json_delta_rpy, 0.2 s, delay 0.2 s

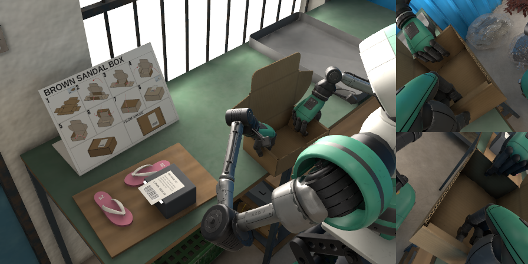R 365 -205 852, -1 -7 -100, 11 99 -7, 24, tips 15 8 125, 21 50 118, 6 43 76, -11 40 67, -22 39 60. L 382 7 879, 1 1 -100, 12 99 1, 0, tips 16 -42 122, 16 -60 123, 7 -45 63, -10 -43 56, -22 -41 51. Base. Camera -189 792 1867, 54 -48 -69, -66 -75 1

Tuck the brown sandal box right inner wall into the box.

{"right": {"position": {"x": -0.3, "y": 2.7, "z": 0.1}, "rotation": {"roll": 0.3, "pitch": 0.0, "yaw": -0.1}, "grip": 0.10}, "left": {"position": {"x": 0.2, "y": -3.2, "z": 7.7}, "rotation": {"roll": -0.7, "pitch": -0.2, "yaw": 0.0}}}
